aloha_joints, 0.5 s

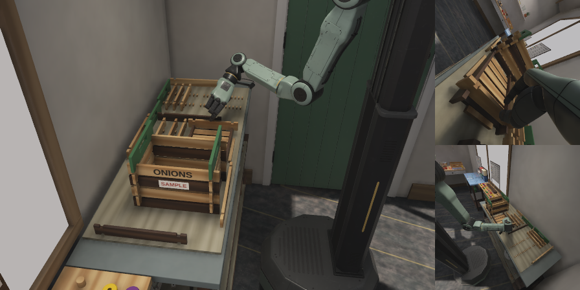R joints 36 10 89 55 -99 -117, 544 -112 97, 46 14 -88, 10 97 20, 5, tips 19 39 148, 21 74 150, 8 52 87, -13 48 79. Torso joints 787. Base. Camera 346 1273 948, 10 -81 -58, -99 -12 -1
[0.631, 0.175, 1.549, 0.965, -1.724, -2.047, 0.05, 0.019, 0.039, 0.148, 0.021, 0.074, 0.150, 0.008, 0.052, 0.087, -0.013, 0.048, 0.079, 0.787, 0.000, 0.000, 0.000]

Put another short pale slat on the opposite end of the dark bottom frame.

[0.691, 0.233, 1.500, 0.967, -1.556, -1.840, 0.05, 0.019, 0.038, 0.148, 0.022, 0.074, 0.150, 0.008, 0.052, 0.089, -0.013, 0.048, 0.079, 0.787, 0.000, 0.000, 0.000]
